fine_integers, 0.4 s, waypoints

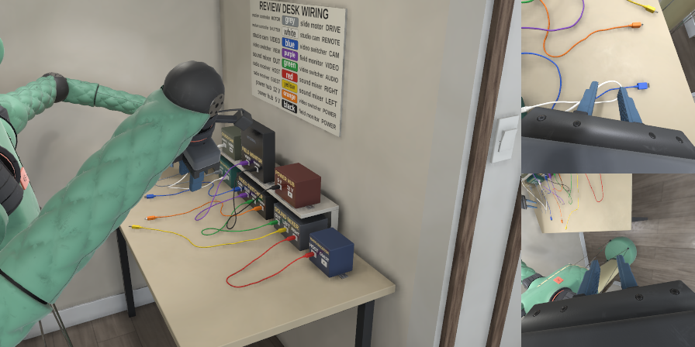R 436 -565 546, 8 52 -85, 16 -85 -50, 30. L 713 525 134, -25 -47 -85, -88 48 -1, 35. Base. Camera 199 -1352 890, 40 83 -39, 90 -44 -1
43631,-56541,54619,-25928,-1729,-1651,2996,71278,52480,13401,13394,-22737,3930,3479,0,0,0

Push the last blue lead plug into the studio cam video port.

43702,-56558,54621,-25919,-1731,-1648,2996,65748,52477,12036,5647,-24506,1844,3479,6,-1,1
